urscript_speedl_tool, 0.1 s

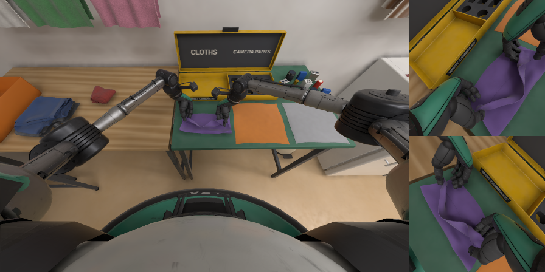R 88 543 391, 1 87 -49, -37 46 81, 27, tips 15 26 124, 21 68 125, 4 67 125, -13 67 122, -28 69 110. L -88 543 423, -1 88 -48, -37 -45 -81, 26, tips 15 -26 124, 21 -68 125, 4 -67 125, -13 -65 122, -28 -67 109. Base. Head 0 57. Camera 568, 0 87 50, 100 0 0

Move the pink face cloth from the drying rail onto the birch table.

speedl(in_tool([-0.002, 0.008, 0.004, -0.37, -0.11, -0.01]), a=5) # right
rq_move(183) # right
set_thumb([0.000, 0.000, 0.000]) # right
set_index([0.000, 0.000, 0.000]) # right
set_middle([0.000, 0.000, 0.000]) # right
set_ring([0.000, 0.000, 0.000]) # right
set_little([0.000, 0.000, 0.000]) # right
speedl(in_tool([-0.003, -0.009, 0.001, 0.31, -0.12, -0.01]), a=5) # left
rq_move(182) # left
set_thumb([0.000, 0.000, 0.000]) # left
set_index([0.000, 0.000, 0.000]) # left
set_middle([-0.001, 0.012, 0.006]) # left
set_ring([0.000, 0.000, 0.000]) # left
set_little([0.000, 0.000, 0.000]) # left
set_base([0.000, 0.000, 0.00])
set_head([0.00, 0.00])
